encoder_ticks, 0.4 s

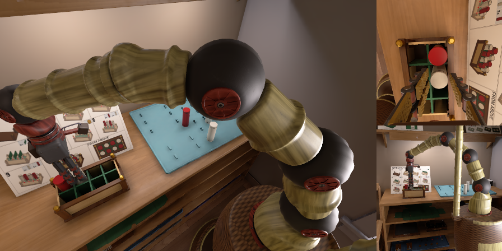R joints -50 26 20 67 0 67 -43, 471 529 923, 0 0 -100, 100 6 0, 42. Torso joints 70. Base. Camera 58 383 1458, 58 -38 -72, -49 -87 7
1477,2342,2275,2814,2048,2809,1559,42,70,0,0,2048

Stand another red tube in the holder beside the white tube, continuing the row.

1490,2313,2268,2827,2044,2828,1547,50,70,0,0,2048
